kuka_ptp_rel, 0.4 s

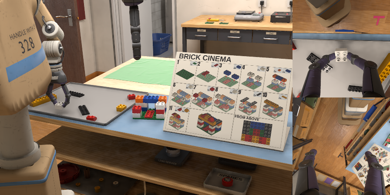R joints 136 14 -110 90 -84 44 71, 375 -163 410, 0 0 -100, 0 100 0, 126, tips 0 -74 146, 0 74 147. L joints 67 105 -132 136 -32 -35 71, 51 443 47, 0 0 -100, -89 46 0, 25, tips 0 21 145, 0 -20 146. Torso joints 638. Base. Camera 362 -989 594, 3 93 -36, 100 -6 -5

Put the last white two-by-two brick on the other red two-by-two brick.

R: PTP_REL {A1 0.07, A2 0.16, A3 0.17, A4 0.32, A5 -0.01, A6 -0.05, A7 0.22}
L: PTP_REL {A1 3.84, A2 -13.78, A3 12.61, A4 0.18, A5 -19.52, A6 3.11, A7 27.25}
L: GRIP(9.6)
